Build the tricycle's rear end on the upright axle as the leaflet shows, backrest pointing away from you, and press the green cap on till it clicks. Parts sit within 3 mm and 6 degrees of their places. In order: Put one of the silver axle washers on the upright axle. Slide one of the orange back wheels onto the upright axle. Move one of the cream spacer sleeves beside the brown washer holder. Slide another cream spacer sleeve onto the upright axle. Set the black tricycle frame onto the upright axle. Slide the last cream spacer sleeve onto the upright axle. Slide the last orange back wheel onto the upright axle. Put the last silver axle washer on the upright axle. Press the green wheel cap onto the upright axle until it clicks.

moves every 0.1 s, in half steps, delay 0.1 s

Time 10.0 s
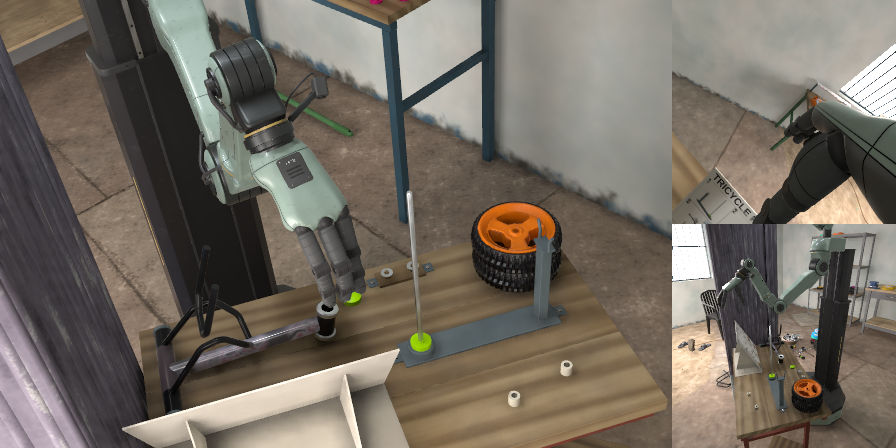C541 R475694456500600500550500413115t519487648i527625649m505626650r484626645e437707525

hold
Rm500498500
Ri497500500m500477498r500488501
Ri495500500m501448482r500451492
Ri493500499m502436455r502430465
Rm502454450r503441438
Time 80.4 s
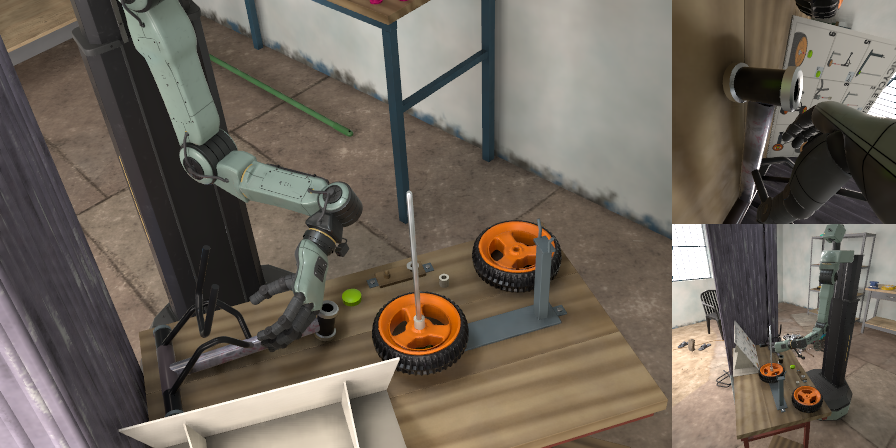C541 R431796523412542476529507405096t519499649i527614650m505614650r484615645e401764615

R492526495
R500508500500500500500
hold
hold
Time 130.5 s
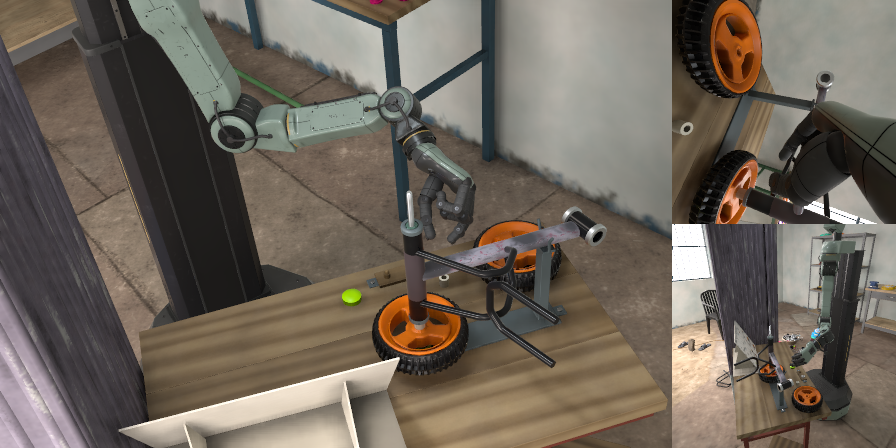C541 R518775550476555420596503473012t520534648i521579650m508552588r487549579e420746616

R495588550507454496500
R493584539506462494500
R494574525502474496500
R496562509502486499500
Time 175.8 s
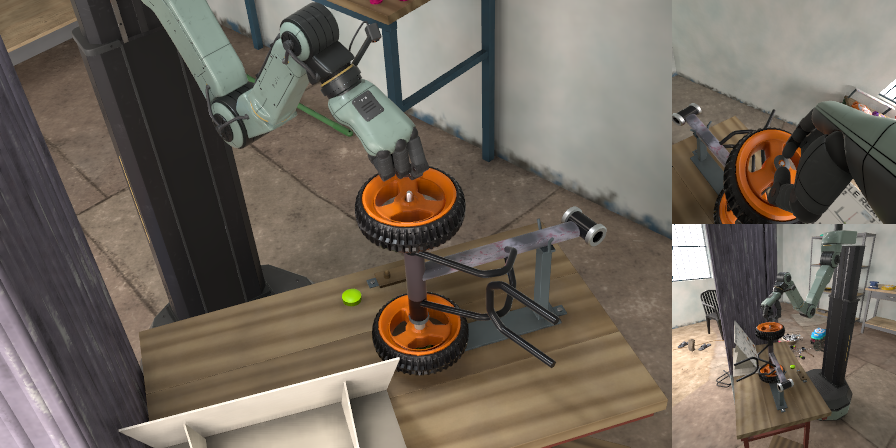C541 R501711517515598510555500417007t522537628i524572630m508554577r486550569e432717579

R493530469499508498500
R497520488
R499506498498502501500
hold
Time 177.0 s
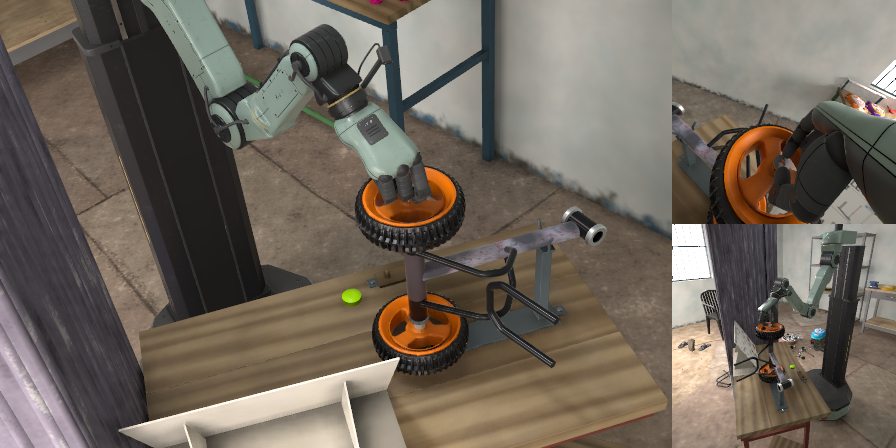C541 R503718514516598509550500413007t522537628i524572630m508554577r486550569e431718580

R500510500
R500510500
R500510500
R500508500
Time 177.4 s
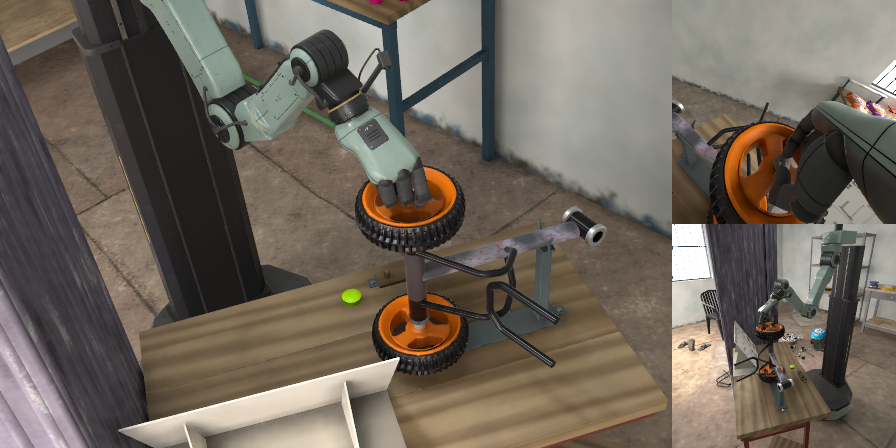C541 R503720514516598510550500413007t522537628i524572630m508554577r486550569e430719581

R500508500
hold
R500502500
hold
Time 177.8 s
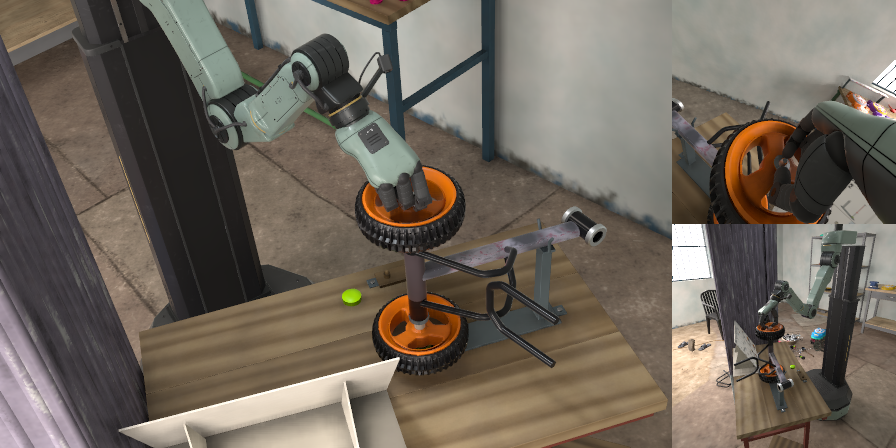C541 R503722514516598510550500413007t522537628i524572630m508554577r486550569e429719582

hold
Rt501502499i500498499r500501500
Rt500501500i500499500
Rt500499500i500501500r500499500
Rr500499500
Rt500499500i500502500
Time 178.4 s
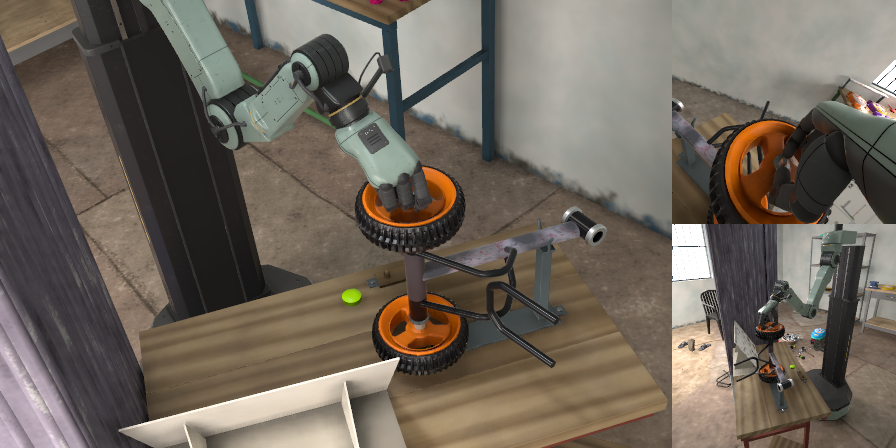C541 R503722514516598510550500413007t522537628i524572631m508554577r486550569e429720582

Rt500498500
Rt500496500i499505500m500499504r500499504
Rt500493501i499508500m500499507r500499507
Rt500493502i499509500m500500507r500499507
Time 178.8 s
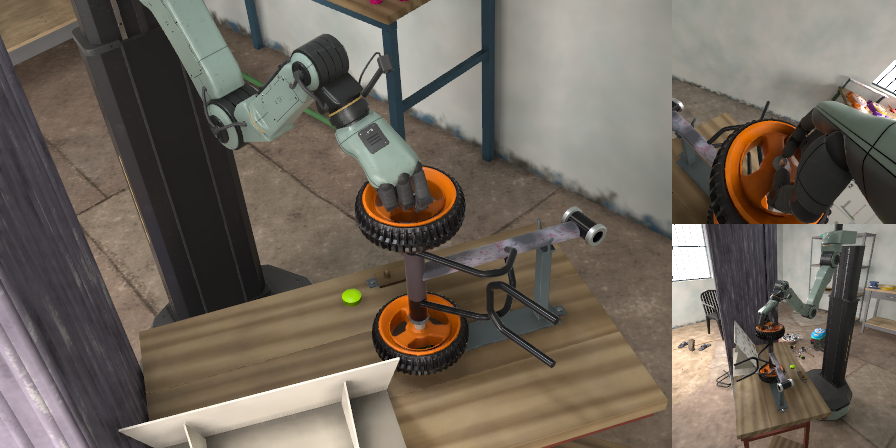C541 R503722514516598509550500413011t522534628i524575631m508554578r487549570e429720582

Rt500496500m500500507r500500506
Rt500499500m500500505
Rt500501499
R497498499m500500502r500500501
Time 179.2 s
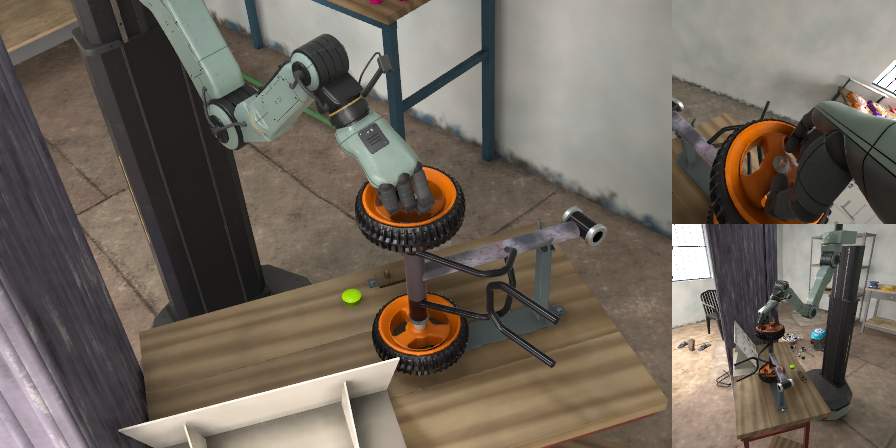C541 R503722514516598510550500413021t522528629i523584631m508553588r487549578e429719582

R486496492
R475490485r500500501
R464480480
R458470474
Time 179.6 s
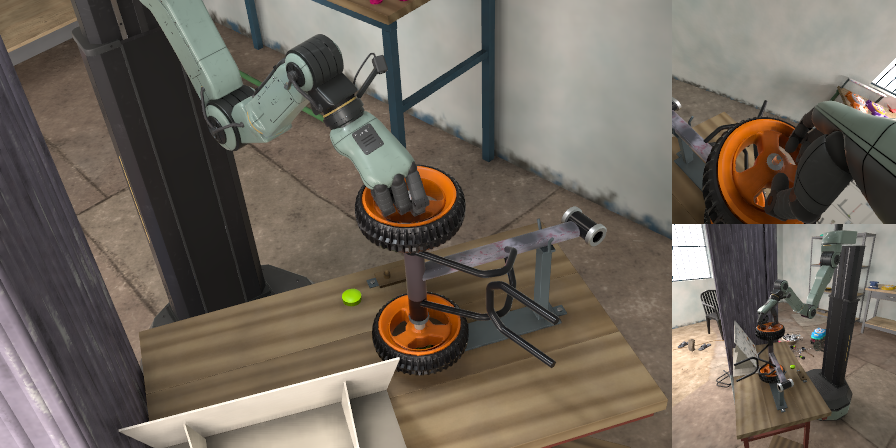C541 R500721512516598509550500413020t522529629i523584631m508553590r487549579e428719581

R457462475
R460458477
R477472486500500500500
hold
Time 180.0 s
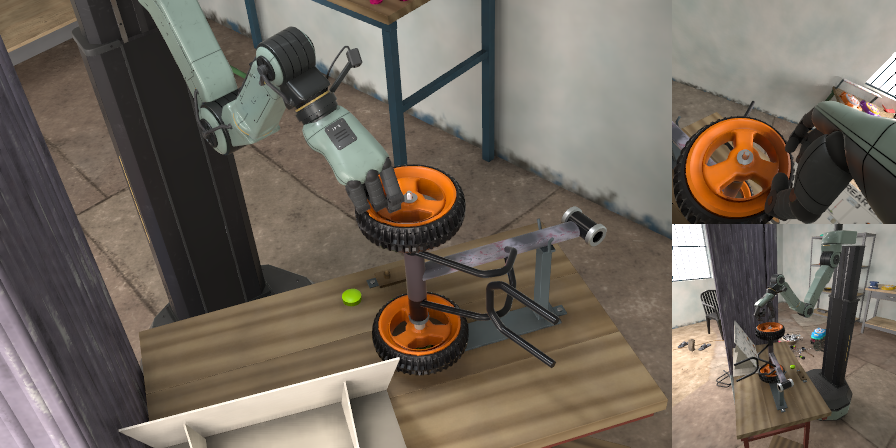C541 R491713507516598509550500413020t522529629i523584631m508553590r487549580e426717575

hold
hold
R480506502491506501500t500498500i500502500
R455512504482510501500t500495500i499505500
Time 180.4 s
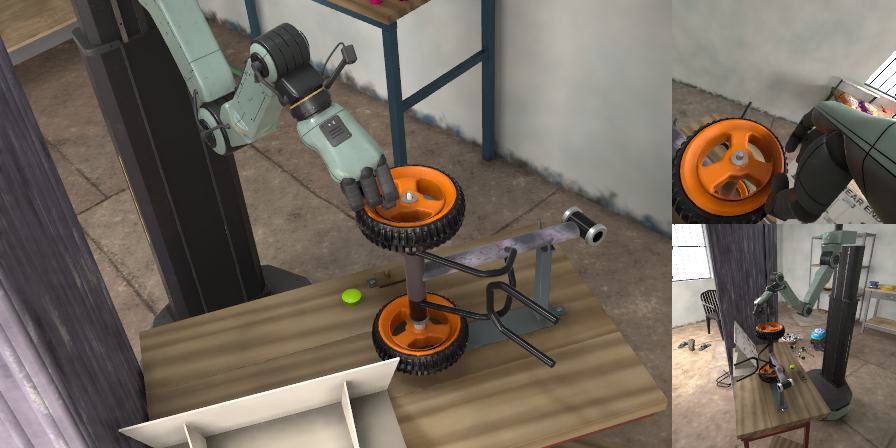C541 R490712506516598509550500413020t522529629i523584631m508553590r487549580e426717574

R438522514478516506500t500494500i499505500
R430536524478522513500
R431554533481524519500
R437568538487524524500
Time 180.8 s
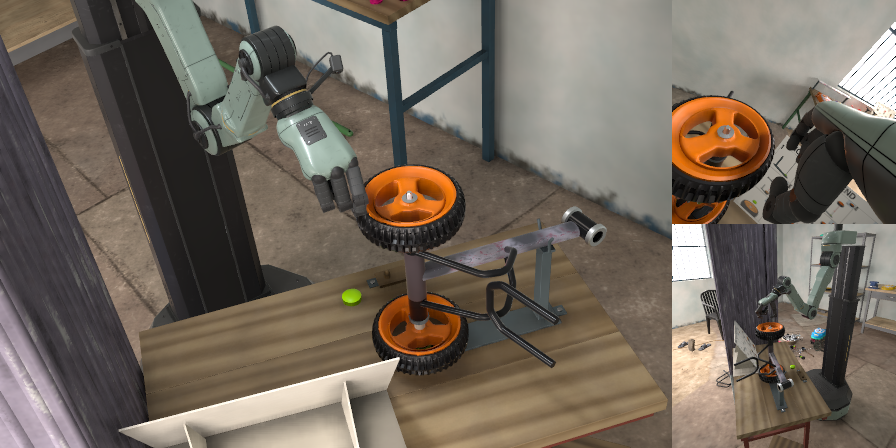C541 R478717508511599493539489409029t522523629i522589631m508553590r487549580e419725586

R445580545492524529500
R456588548494520532500
R469594549496516533500
R483598550497512534500
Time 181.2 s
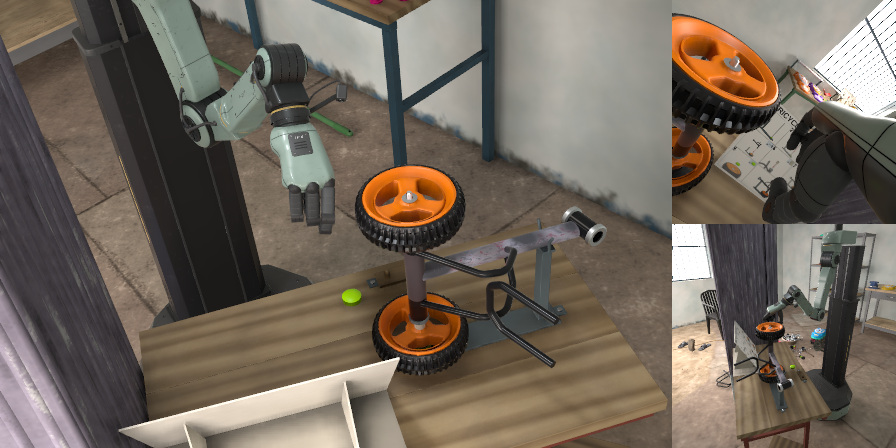C541 R465734517490598485526488404029t522523629i522589631m508553590r487549580e410732604

R498602548500506535500
R512604547502500534500
R522602548501496532500
R526600550500492531500
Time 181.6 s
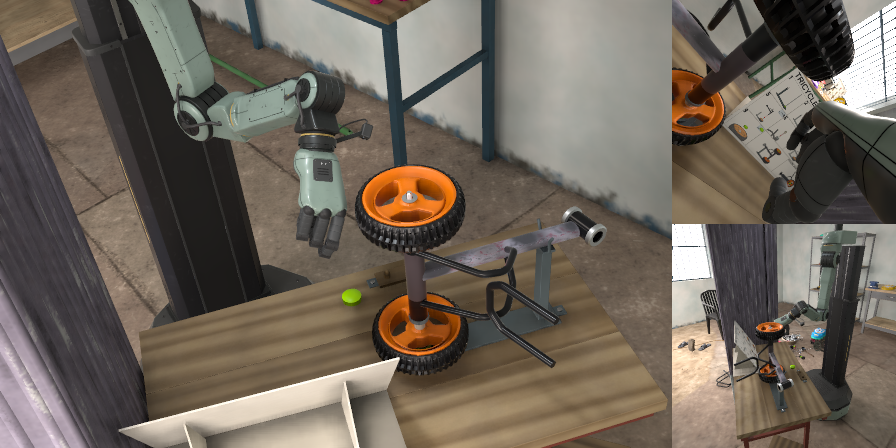C541 R463756528464592485523493403029t522523629i522589631m508553590r487549580e406733612

R529596552499486529500
R530594557497482530500
R526594559493480530500
R524592558490478530500
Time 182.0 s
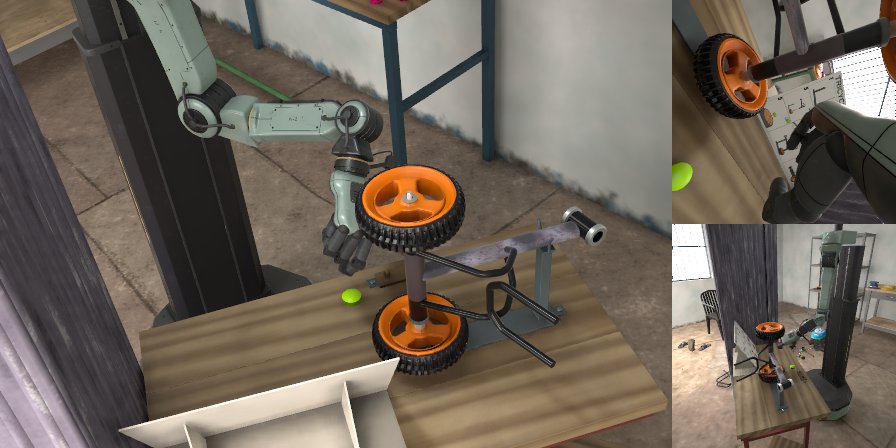C541 R468777540444580479533498406029t522523629i522589631m508553590r487549580e408733614

R516586549491478524500
R508578537494482518500
R499566522496488509500
R495550508498494504500
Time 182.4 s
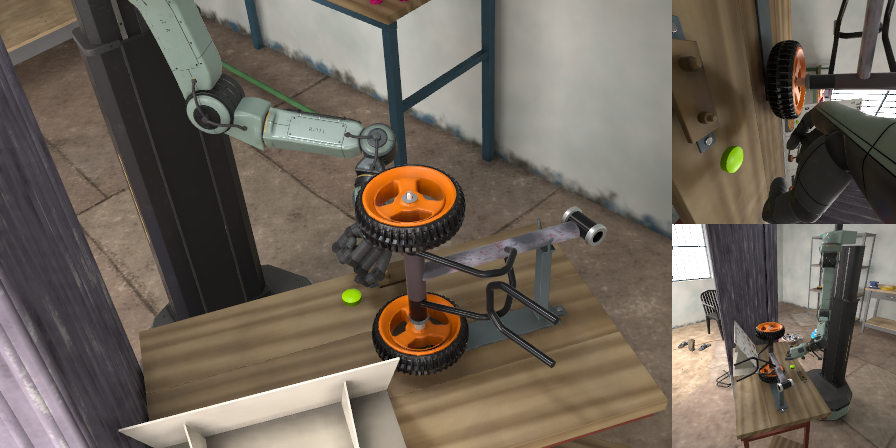C541 R471796550434566464547500412029t522523629i522589631m508553590r487549580e412733616

R497528502
hold
hold
hold
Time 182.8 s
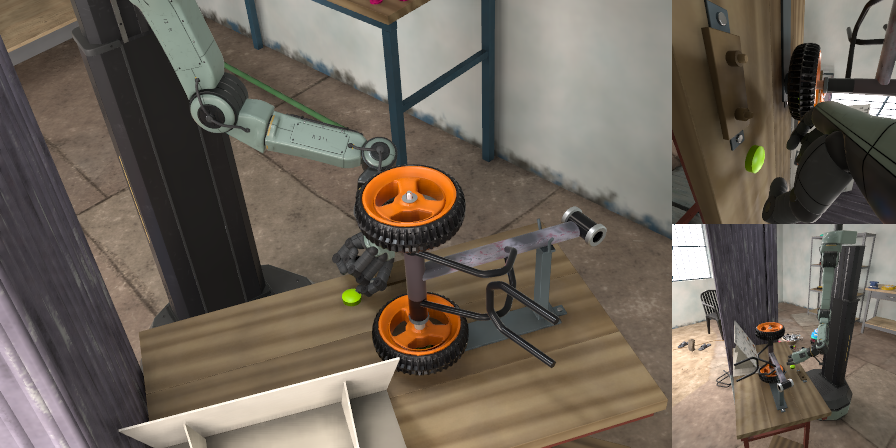C541 R471803551433564461550500413029t522523629i522589631m508553590r487549580e413732616

R497514499502500499500
R495530499
R493538497
R493540497502498499500
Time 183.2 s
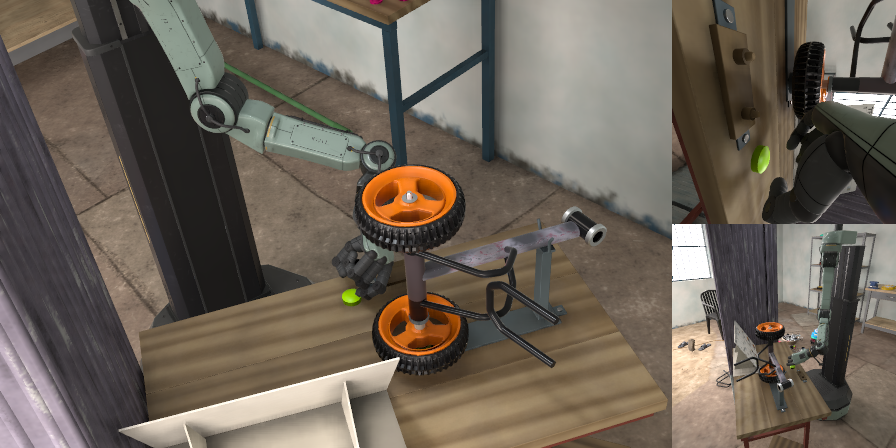C541 R470806551434564462550500413029t522523629i522589631m508553590r487549580e413732616

R495536499
R495528499
R497514499
hold
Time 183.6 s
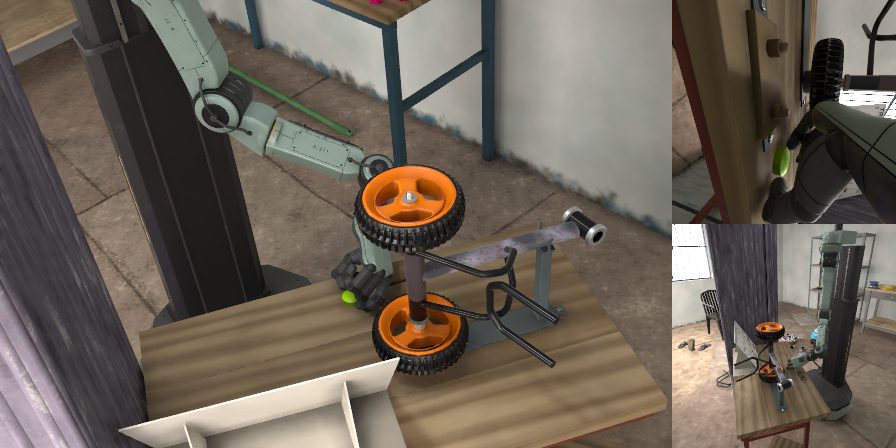C541 R469814550434565462550500414029t522523629i522589631m508553590r487549580e416732615

hold
Rt500502501i500498500
Rt501505500i501495500
hold
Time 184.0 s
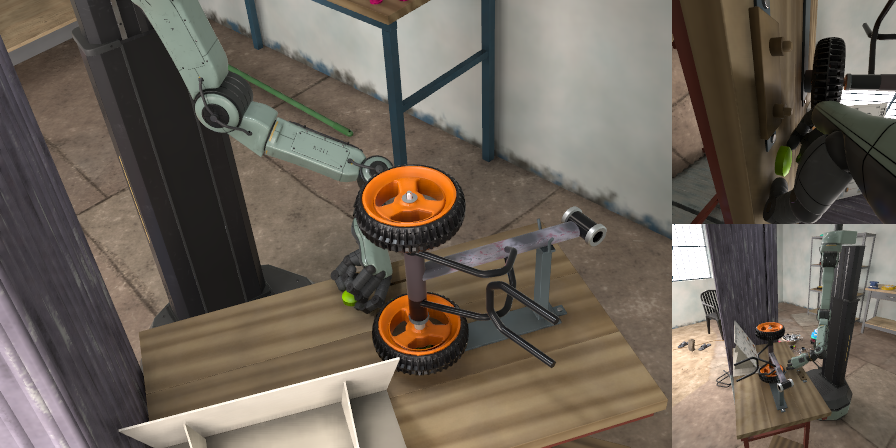C541 R469814550434565462550500414028t521523629i522589631m508553590r487549580e416732615

Rt501504500i501495500
Rt501504500i501495500
Ri501495500
Ri501495500
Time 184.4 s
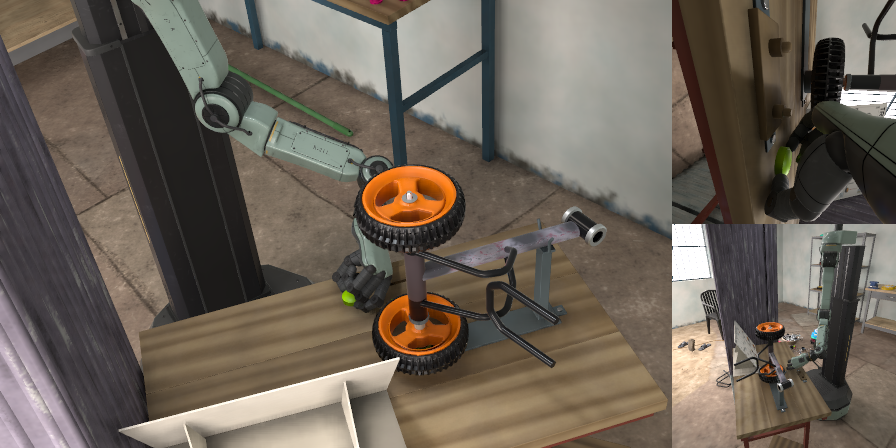C541 R469814550434565462550500414021t522528629i522584631m508553590r487549580e416732615

Rt500499500i500498499
Rt501503499i501495498m500500497r500500497
Rt501507498i502492497m500499496r500500496
Ri501492497
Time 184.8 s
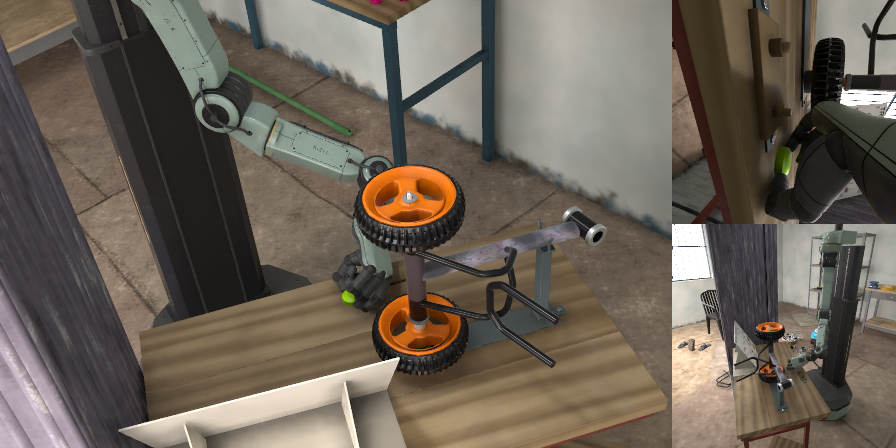C541 R469814550434565462550500414020t522529628i523582630m508553588r487549578e416732615

Rt501508498i501491497m500500496r500500497
Rt501508498m500500496r500500497
Rm500500496r500500497
Rm500500496r500501497
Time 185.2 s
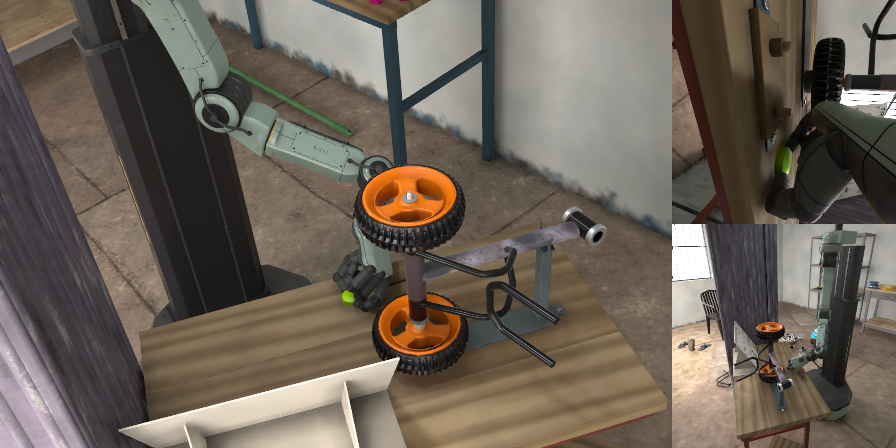C541 R469814550434565462550500414018t522530628i523582630m508552583r487549574e416732615

R500498500m500500496r500501497
R504478500
R510450501498500501500t501506498i501492498m500501497r500501497
R517424501497498502500t500504499i501495499r500501497
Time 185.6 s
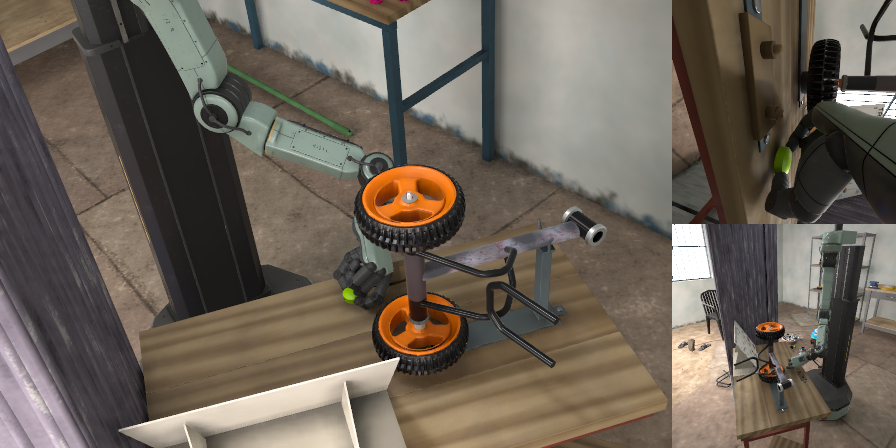C541 R470811550434565462551500414018t522530628i523582630m508552578r487550571e415732615

R524408502495496503500t500503499m500501498
R529394501494496506500t500504498i501494498m500501499r500501499
R531386500495496508500t500505498i501493498
R531384497495496508500t500506498i501492497
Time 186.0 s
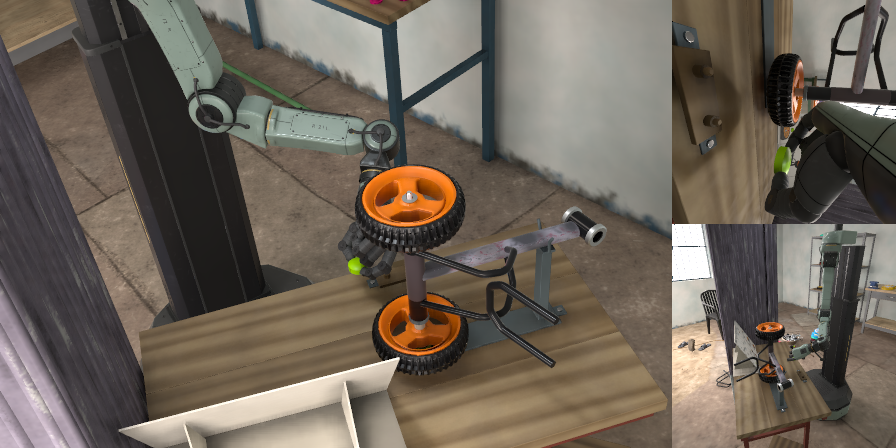C541 R475789550434562457553499415019t523530628i523582631m508554576r486551568e412733617

R533382496495496508500t500507498i501491497
R534380498496496505500t500508498
R534382503495494503500
R532382506497494502500
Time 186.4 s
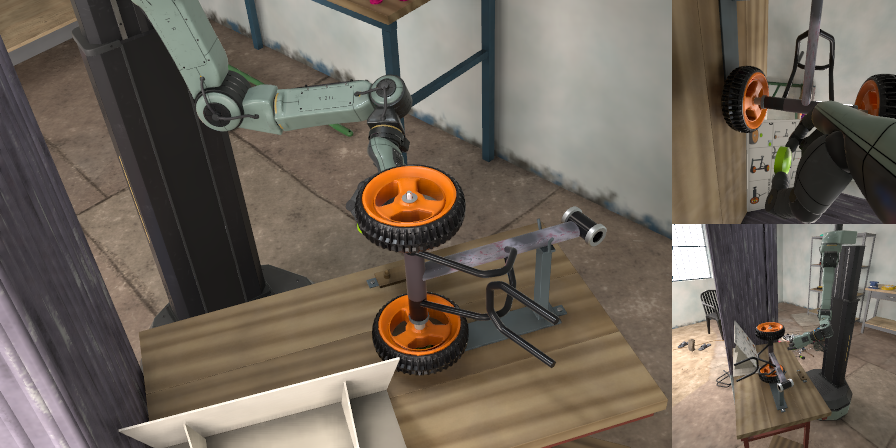C541 R482763550434559453557498418019t522530629i523582631m508554576r486551568e416732616

R532380506496494500500
R533382504497494499500
R532382499499492498500
R532384488501490497500
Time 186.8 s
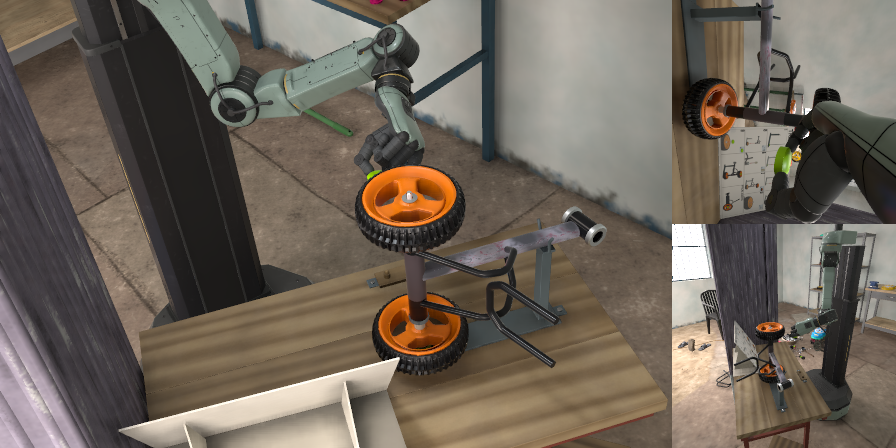C541 R490737551438559448561496421019t522530629i523582631m508554576r486551568e424730616

R535390472502488496500
R539406444503488498500
R539426418504486500500
R532448399507486500500
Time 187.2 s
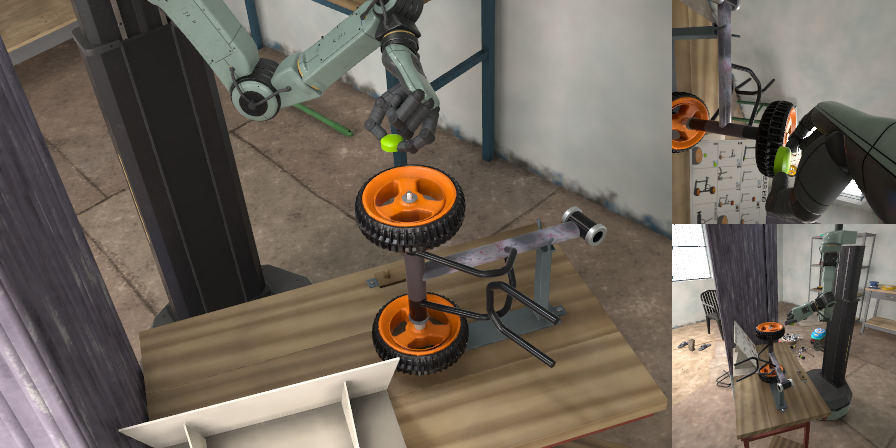C541 R498714541444561444568496427019t522530629i523582631m508554576r486551568e436725612

R527464390507486500500
R517482394504488500500
R510498405503490498500
R506518433502492496500
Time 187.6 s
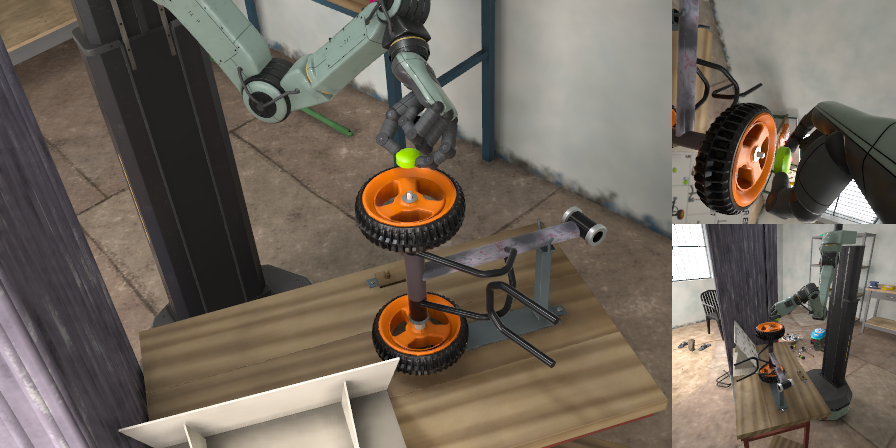C541 R503707518448564443575501433019t522530629i523582631m508554576r486551568e445718599

R501532460501494497500
R499526482
hold
Rt501506498
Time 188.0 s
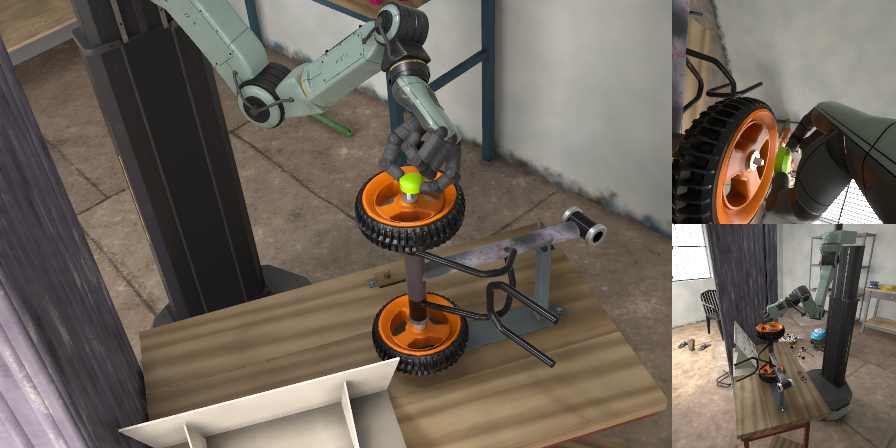C541 R504712510451565442577500436019t522530629i523582631m508554576r486551568e443717594

Rt501504498i501495498r500501499
Rt501503499i501496499
R497504507t500503499r499500500
R492510514r500499501
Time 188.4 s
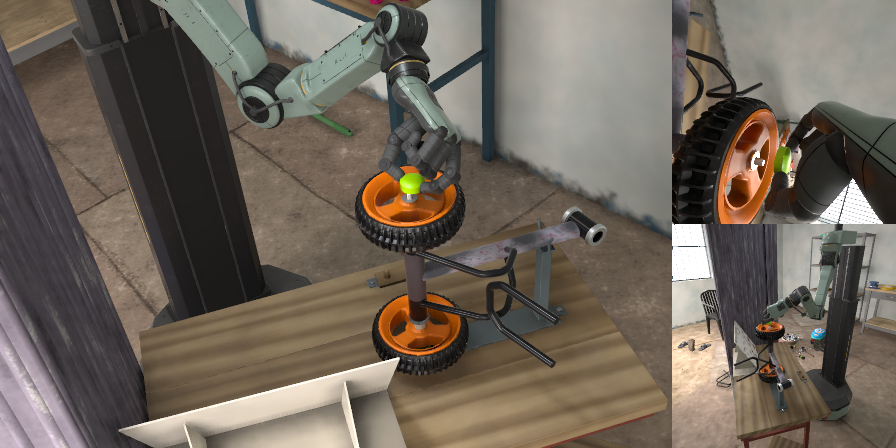C541 R504712510451565441577500436019t523530629i523583631m508554576r486552567e443718595

R491514512m500500501
R495516508
R499512503
R500510500
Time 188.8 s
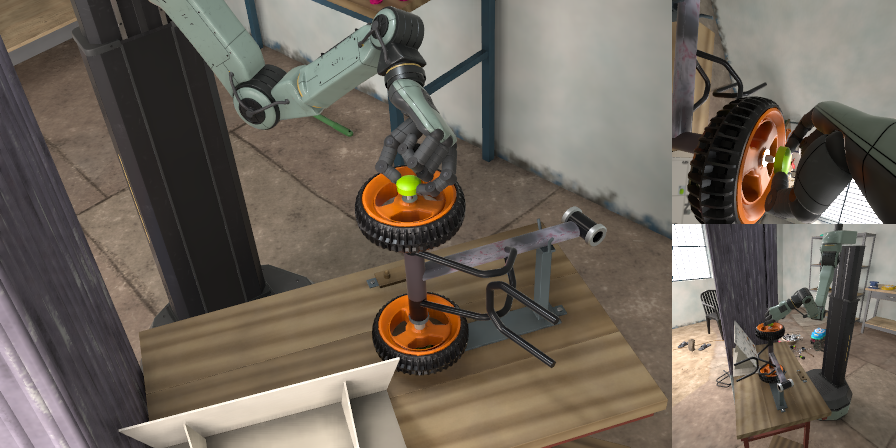C541 R502715512451565441577500436019t523530629i523583631m508554577r486551568e440720596

R500508500
R500508500
R498508501
R498508501
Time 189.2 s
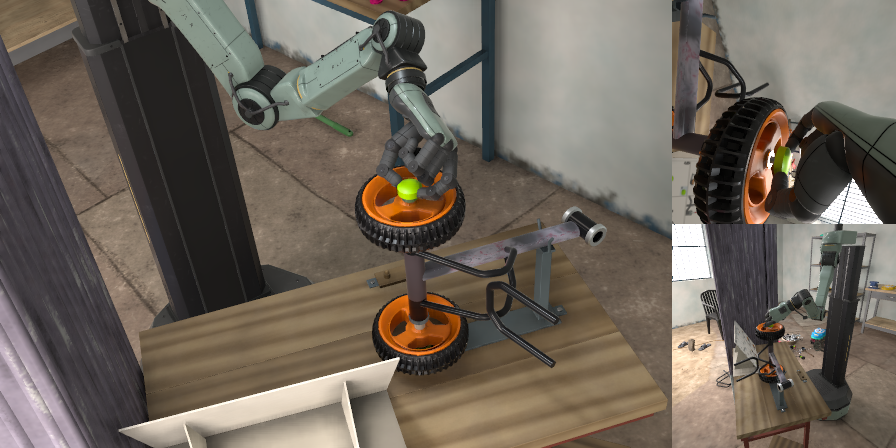C541 R502717512451565441577500436019t523530629i523583631m508554577r486551568e440720597

R500508500
R500508500
hold
hold
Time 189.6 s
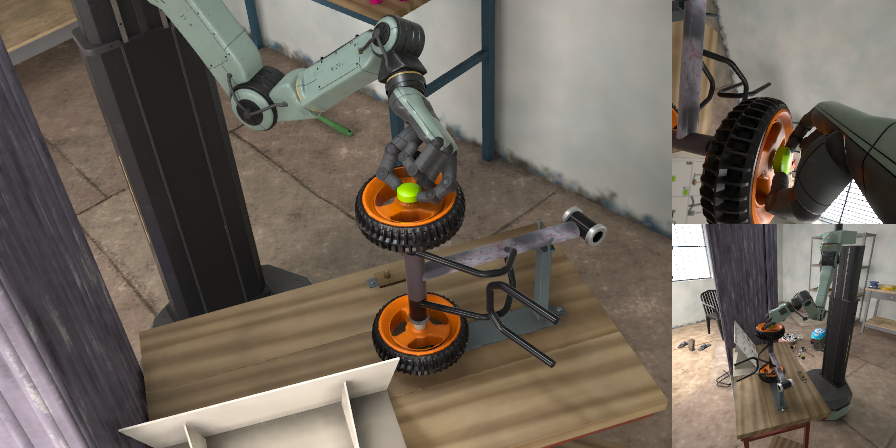C541 R502718512451565441577500436019t523530629i523583631m508554577r486551568e439720597

R500500500
hold
Ri501494498
Rt500506498i501492497
Rm500500499
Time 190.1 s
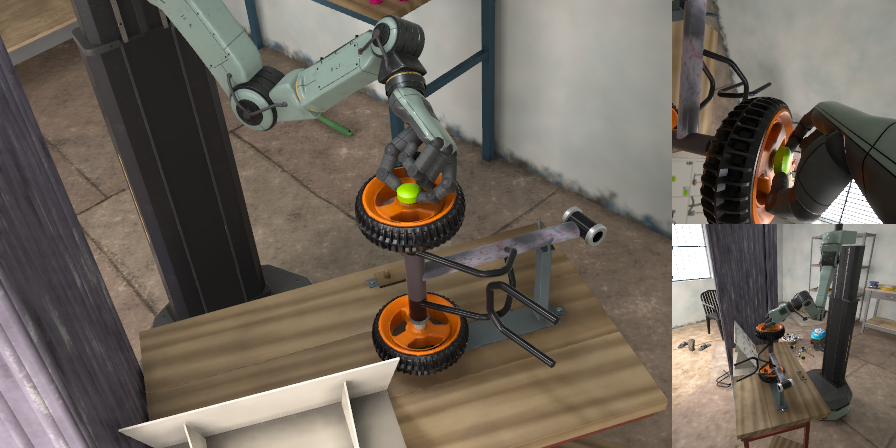C541 R502719512451565441577500436019t522530629i523582631m508554577r486551568e439721597

R500504500t500507498i501491497
R500506500
R500508500
R500510500
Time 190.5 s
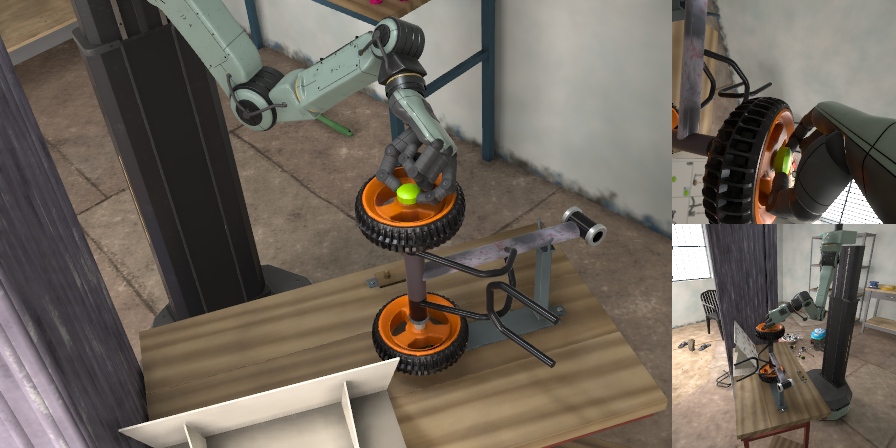C541 R502719512451565441577500436019t522530629i523582631m508554576r486551568e439721597

R500512500t501508498i502490497r500501499
R500514500t502510497i502489496
R500516500t502511497i502487495
R500518500t503513496i502486494
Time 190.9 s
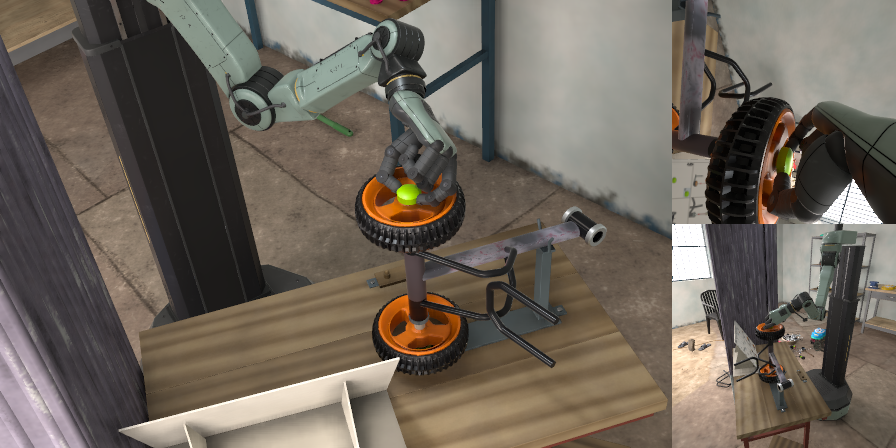C541 R502720512451565441577499436018t520530628i523582630m508554576r486552567e438721598

Rt504514496i503484494
Rt504515496
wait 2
R500508500
R500502500
R500498500
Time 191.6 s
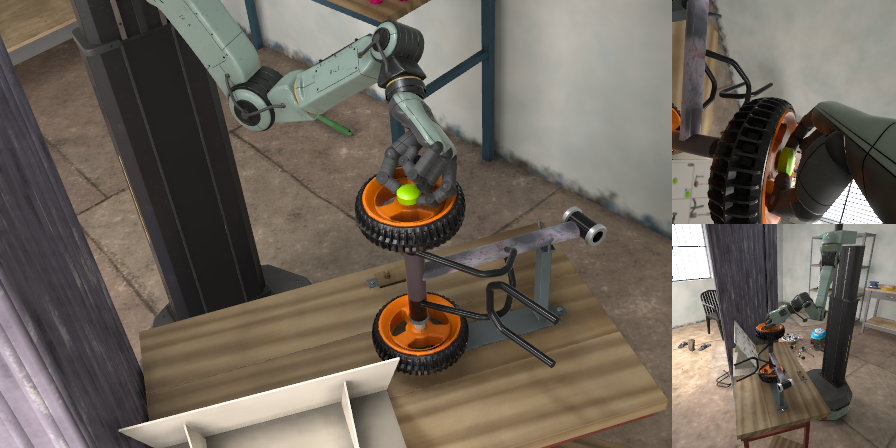C541 R502721512452565441577499436018t520531628i523582630m508554576r486552567e438721598

R500494500
R500488500
R500486500t503513495i502486494
Rt502515494i502485493
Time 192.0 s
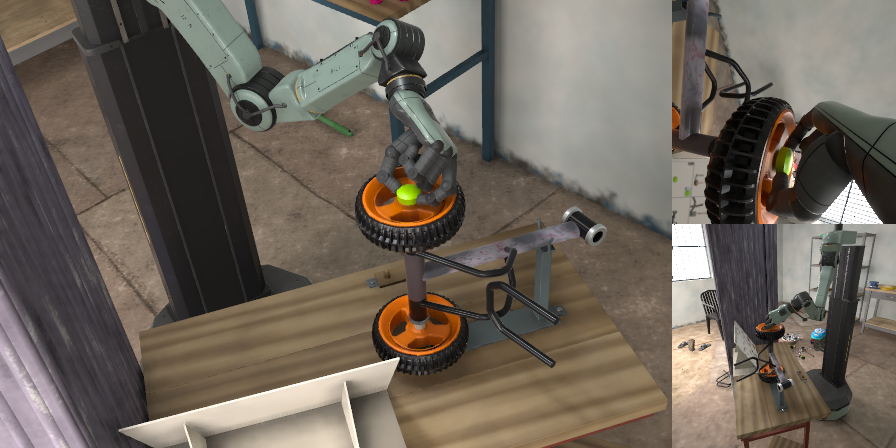C541 R502720512451565442577500436018t522530629i523581631m508554576r486552567e439721597

R501488502t501516494i502485493
hold
hold
R501496502
R501500502
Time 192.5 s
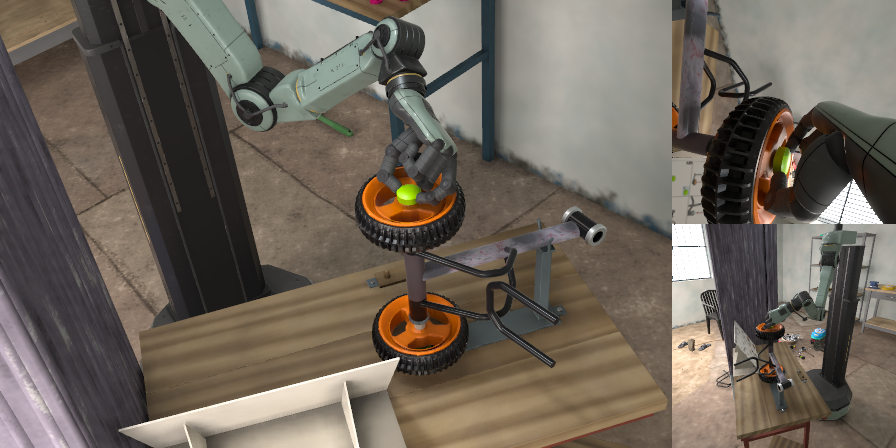C541 R502719512451564441577500436018t524530629i523581631m508554576r486552567e439721597

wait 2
Rt500512496i502489496
Rt500504499i501496499
Rt500499500i500500501
Ri500501500
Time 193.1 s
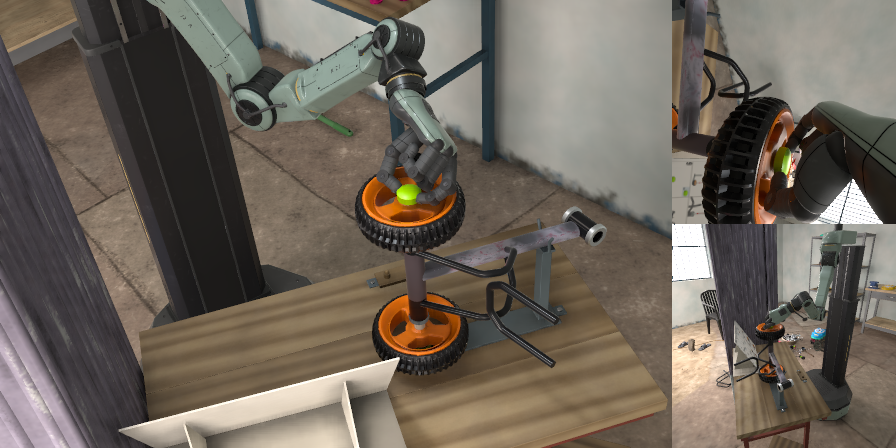C541 R502719512451564441577500436019t524529630i523581631m508554576r486552567e439721597

Rt500499499
Ri500501499
Rt500497500i499502499
Rt499494499i499507499m500499504r500498503
Rt498493500i499507499m500500507r500497507
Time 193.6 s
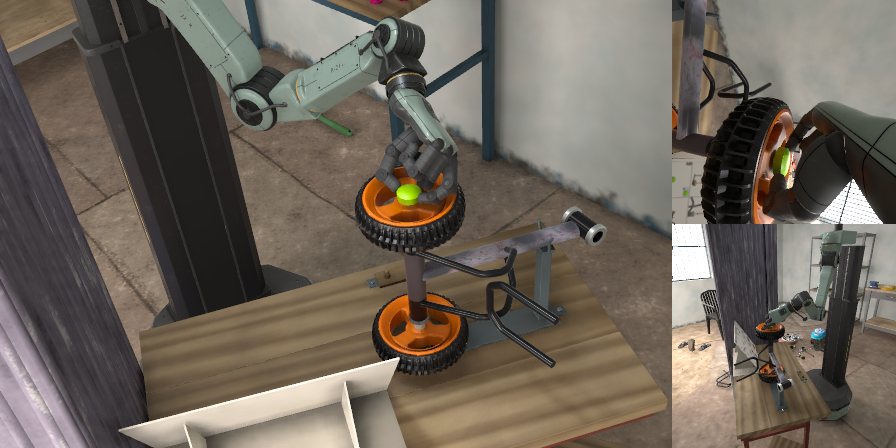C541 R502719512451565441577500436024t524526630i523584630m508554576r486552567e439721597

Rt498497499i499505500m500500507r500497508
R501500502m500500507r500498508
R508496514t500502499m500499506r500499506
R521490527t500501500m500499505
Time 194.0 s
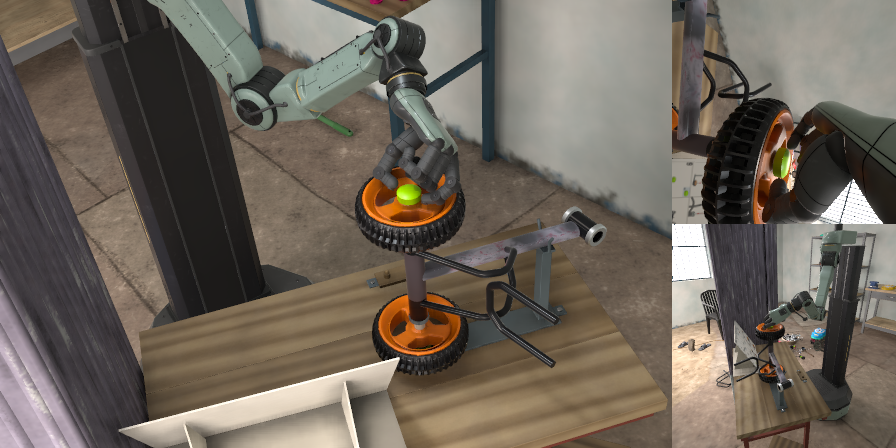C541 R503719513451565441577500436031t522521629i522590630m508553585r487548577e439721597

R530476538
R536462544
R543448551m500500501
R547440558
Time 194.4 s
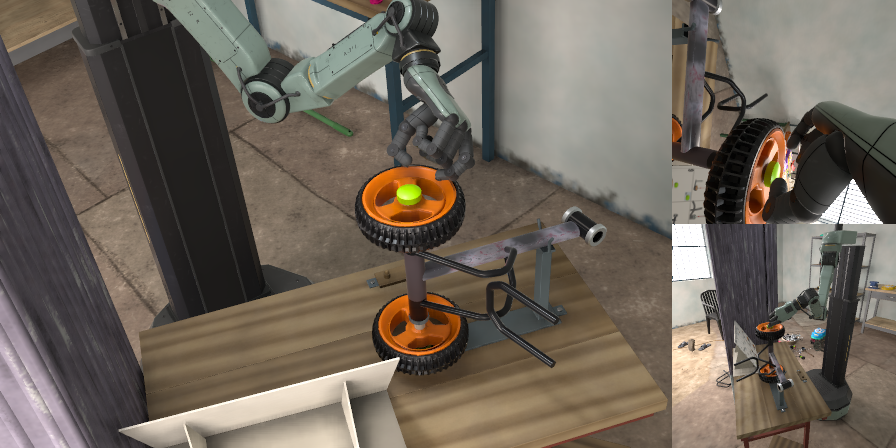C541 R510712522451565441577500436030t522522629i522590630m508553589r487548579e444718599

R552440562
R552444562
R549450557
R540458546
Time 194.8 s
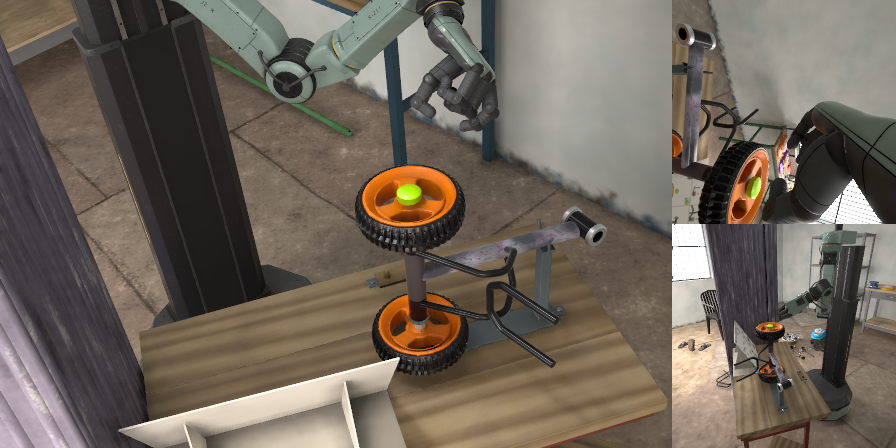C541 R521699535451565441577500436030t522522629i522590630m508553590r487548579e456711603

R521476527
hold
hold
hold
